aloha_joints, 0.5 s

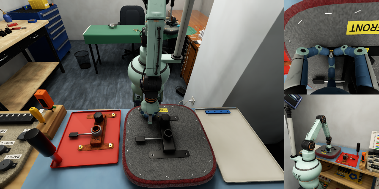R joints 3 33 121 0 21 -63, 412 -24 73, 1 0 -100, 50 86 0, 13, tips 0 -15 132, 13 7 132, -12 7 132. Torso joints 312. Base. Camera 866 -80 679, -73 2 -68, 2 100 1
[0.055, 0.577, 2.104, 0.006, 0.368, -1.102, 0.09, 0.000, -0.015, 0.132, 0.013, 0.007, 0.132, -0.012, 0.007, 0.132, 0.312, 0.000, 0.000, 0.000]

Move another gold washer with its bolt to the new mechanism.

[0.058, 0.575, 2.105, 0.008, 0.370, -1.107, 0.15, 0.000, -0.019, 0.132, 0.017, 0.009, 0.132, -0.016, 0.009, 0.133, 0.312, 0.000, 0.000, 0.000]
